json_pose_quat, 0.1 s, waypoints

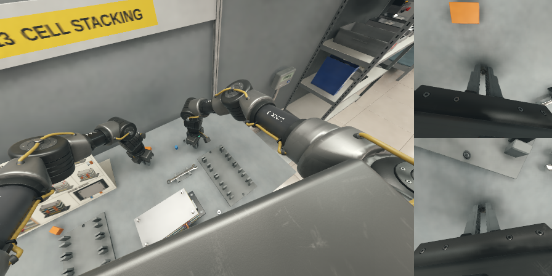R 586 -136 870, 0 0 -100, -67 74 0, 12. L 575 147 869, 0 0 -100, -60 -80 0, 12. Base. Camera 119 -26 1601, 55 -21 -81, -35 -94 0
{"right": {"position": [0.586, -0.136, 0.870], "rotation": [0.002, 0.361, -0.933, 0.001], "gripper": 0.012}, "left": {"position": [0.575, 0.147, 0.869], "rotation": [0.001, 0.949, -0.315, 0.000], "gripper": 0.012}, "base": [0.000, 0.000, 0.000]}

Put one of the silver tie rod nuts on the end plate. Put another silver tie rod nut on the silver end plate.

{"right": {"position": [0.558, -0.131, 0.924], "rotation": [0.001, 0.482, -0.876, 0.002], "gripper": 0.000}, "left": {"position": [0.556, 0.140, 0.925], "gripper": 0.000}, "base": [0.001, 0.000, 0.000]}
